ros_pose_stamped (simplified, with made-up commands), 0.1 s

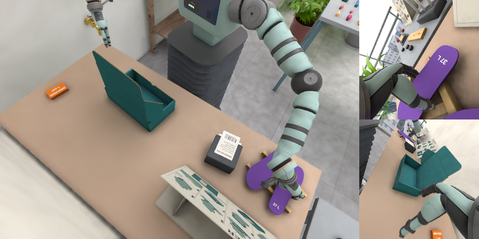R 402 -280 994, 0 0 -100, 45 89 0, 81, tips 13 -11 103, 18 88 105, 4 90 105. L 333 723 831, -20 -2 -98, 9 -100 0, 67, tips 13 -1 104, 17 -80 105, 3 -82 105. Base. Camera 785 511 1645, -41 -32 -86, -69 72 6
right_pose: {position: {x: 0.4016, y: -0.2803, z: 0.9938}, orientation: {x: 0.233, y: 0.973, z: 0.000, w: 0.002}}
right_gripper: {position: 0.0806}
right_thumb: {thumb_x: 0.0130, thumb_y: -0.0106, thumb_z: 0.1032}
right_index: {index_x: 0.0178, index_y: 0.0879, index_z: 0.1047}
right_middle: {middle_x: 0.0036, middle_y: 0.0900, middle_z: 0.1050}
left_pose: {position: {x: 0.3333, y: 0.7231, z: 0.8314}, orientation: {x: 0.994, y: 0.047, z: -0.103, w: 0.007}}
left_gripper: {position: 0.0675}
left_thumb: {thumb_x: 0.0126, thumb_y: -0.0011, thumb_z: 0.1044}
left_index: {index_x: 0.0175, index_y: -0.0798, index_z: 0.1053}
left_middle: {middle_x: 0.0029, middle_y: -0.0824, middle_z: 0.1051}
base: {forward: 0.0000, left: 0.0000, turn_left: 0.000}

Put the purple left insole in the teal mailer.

right_pose: {position: {x: 0.4015, y: -0.2802, z: 0.9939}, orientation: {x: 0.233, y: 0.973, z: 0.000, w: 0.002}}
right_thumb: {thumb_x: 0.0132, thumb_y: -0.0102, thumb_z: 0.1035}
right_index: {index_x: 0.0178, index_y: 0.0890, index_z: 0.1044}
right_middle: {middle_x: 0.0037, middle_y: 0.0898, middle_z: 0.1051}
left_pose: {position: {x: 0.3339, y: 0.7233, z: 0.8538}, orientation: {x: 0.994, y: 0.040, z: -0.103, w: 0.006}}
left_gripper: {position: 0.0525}
left_thumb: {thumb_x: 0.0131, thumb_y: -0.0198, thumb_z: 0.1042}
left_index: {index_x: 0.0177, index_y: -0.0679, index_z: 0.1060}
left_middle: {middle_x: 0.0031, middle_y: -0.0764, middle_z: 0.1051}
base: {forward: 0.0000, left: 0.0001, turn_left: 0.000}
